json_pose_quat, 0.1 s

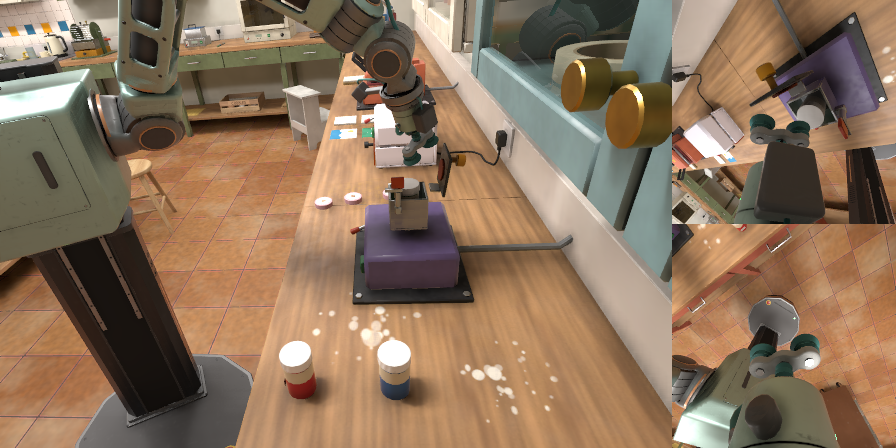R 382 68 452, 0 3 -100, 72 -70 -2, 40. L 330 673 242, -7 34 -94, 19 -92 -35, 40. Camera 909 287 533, -80 29 -53, 39 91 -9
{"right": {"position": [0.382, 0.068, 0.452], "rotation": [0.015, -0.921, -0.389, -0.006], "gripper": 0.040}, "left": {"position": [0.330, 0.673, 0.242], "rotation": [0.177, -0.979, -0.102, 0.015], "gripper": 0.040}}

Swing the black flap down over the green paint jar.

{"right": {"position": [0.382, 0.068, 0.451]}, "left": {"position": [0.351, 0.686, 0.271], "rotation": [0.238, -0.971, 0.011, -0.008]}}
